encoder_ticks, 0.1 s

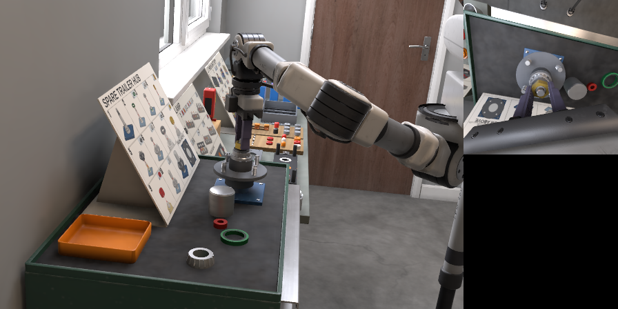R joints -47 112 77 107 65 95 91, 678 -88 133, 0 0 -100, -42 91 0, 29. Torso joints 647. Base. Camera 582 1265 567, 8 -94 -33, -99 -11 7
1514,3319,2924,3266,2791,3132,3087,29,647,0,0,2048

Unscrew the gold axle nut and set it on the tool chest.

1513,3324,2924,3265,2787,3129,2719,0,647,0,0,2048
